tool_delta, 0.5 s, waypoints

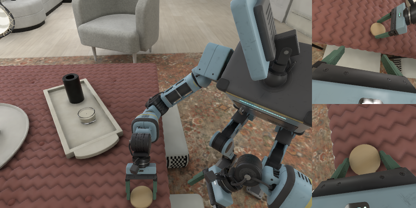R -56 765 407, 0 81 -58, -100 -1 -1, 89. L 126 658 339, -64 76 -1, 0 1 100, 110. Camera 781, 0 61 79, 100 0 0

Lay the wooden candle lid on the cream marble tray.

R509500485500500500490 L500500500
